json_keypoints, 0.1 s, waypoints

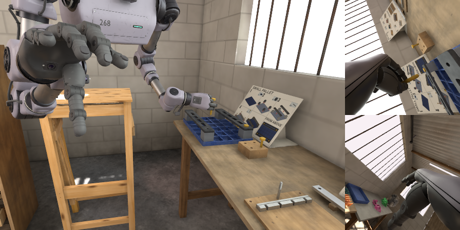R 484 -289 425, 83 -6 -56, 56 16 81, 96, tips 15 -12 123, 26 105 124, 5 106 125, -16 106 122, -40 102 103. L 148 458 211, -4 97 -26, -100 -5 -3, 5, tips 15 -38 124, 21 -57 125, 5 -58 125, -12 -42 56, -28 -39 52. Base. Camera 722 -386 482, -68 67 -31, 69 72 3
{"right": {"points": [385.0, -282.0, 491.9, 451.6, -298.1, 377.6, 516.7, -279.3, 471.8], "thumb": [15.0, -12.0, 123.1], "index": [25.9, 105.5, 124.4], "middle": [5.0, 106.3, 125.3], "ring": [-16.1, 106.2, 121.7], "little": [-39.7, 102.1, 103.2]}, "left": {"points": [152.9, 342.3, 241.5, 135.8, 457.7, 210.5, 160.4, 458.9, 211.3], "thumb": [14.7, -37.6, 124.0], "index": [21.3, -56.9, 125.4], "middle": [5.0, -57.5, 124.7], "ring": [-11.7, -42.3, 55.6], "little": [-27.6, -39.4, 51.5]}, "base": [0.0, 0.0, 0.000]}

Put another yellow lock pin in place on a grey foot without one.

{"right": {"points": [385.9, -282.3, 491.5, 452.6, -298.4, 377.2, 517.6, -279.6, 471.4], "thumb": [15.0, -11.9, 123.1], "index": [25.9, 105.4, 124.4], "middle": [5.0, 106.2, 125.3], "ring": [-16.1, 106.2, 121.8], "little": [-39.7, 102.0, 103.2]}, "left": {"points": [142.9, 332.6, 186.3, 132.3, 449.7, 160.4, 152.3, 449.8, 160.5], "thumb": [16.8, -53.9, 117.8], "index": [20.3, -48.1, 122.6], "middle": [5.0, -50.7, 121.8], "ring": [-11.6, -42.4, 55.5], "little": [-27.3, -39.5, 51.5]}, "base": [-0.1, -0.2, 0.000]}
